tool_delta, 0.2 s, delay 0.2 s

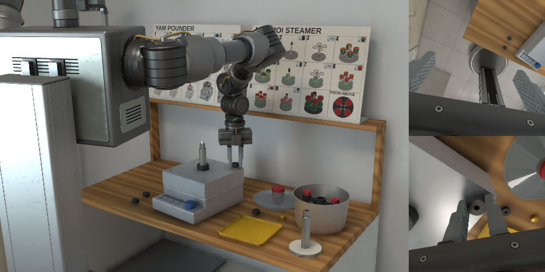R 92 558 1624, 0 100 0, 100 0 6, 24. L -413 113 1836, 0 100 0, 92 0 -39, 110. Camera 703, -1 27 96, 100 3 0

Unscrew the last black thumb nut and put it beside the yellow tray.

R501499500500500391476 L500499500500500500500
